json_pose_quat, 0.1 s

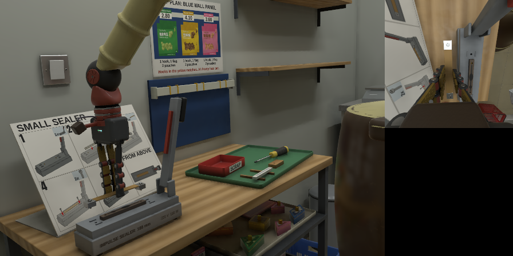R 545 459 93, -2 -1 -100, -93 -37 2, 19. Camera -318 636 380, 90 -41 -17, -42 -90 -5
{"arm": {"position": [0.545, 0.459, 0.093], "rotation": [0.009, 0.828, -0.561, -0.007], "gripper": 0.019}}

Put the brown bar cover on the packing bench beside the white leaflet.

{"arm": {"position": [0.574, 0.434, 0.066], "rotation": [0.005, 0.828, -0.561, -0.003], "gripper": 0.010}}
